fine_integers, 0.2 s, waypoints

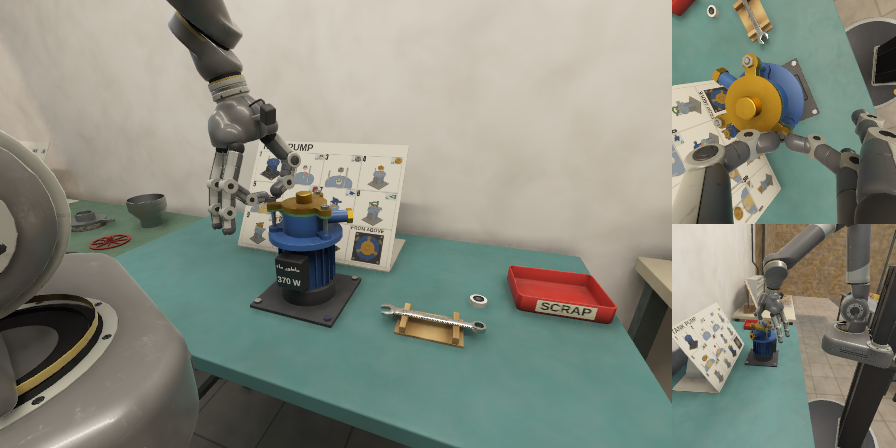R 422 197 205, 19 -18 -97, -97 10 -21, 5, tips 0 -17 158, 30 97 176, 0 12 159, -30 95 176. Camera 104 -285 371, 66 66 -36, 70 -71 -2
42227,19748,20537,-20539,23106,-4029,549,0,-1718,15838,3034,9684,17580,0,1160,15915,-3034,9511,17605

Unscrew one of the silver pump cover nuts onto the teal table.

42234,19753,20527,-20316,23244,-4039,0,0,-1011,15408,3034,9645,17599,0,460,15715,-3034,9483,17617
